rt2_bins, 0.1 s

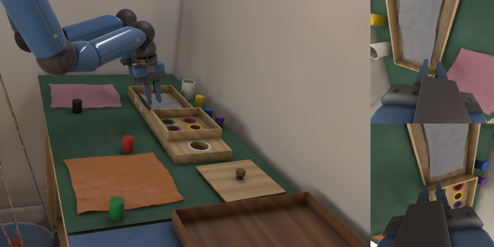R 538 66 83, 24 1 -97, 97 4 24, 22. L 532 266 84, 25 1 -97, -97 -3 -25, 22. Base. Camera 163 -1177 563, 34 85 -39, 94 -33 11

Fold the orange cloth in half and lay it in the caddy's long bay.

0 121 117 131 127 132 130 185 121 117 132 129 132 130 186 128 128 128
